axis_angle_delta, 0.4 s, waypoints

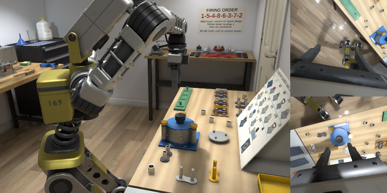R 383 -92 1074, 0 0 -100, 50 87 0, 56. L 338 340 1229, 0 0 -100, 0 -100 0, 110. Base. Camera 54 -972 1366, 21 91 -35, 97 -24 -3

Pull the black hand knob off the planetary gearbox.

right position: 1.5 -0.8 -10.4; rotation: 0.88 0.29 -0.39 0.1
left position: 0.0 0.0 0.0
base: 0.0 0.0 0.0
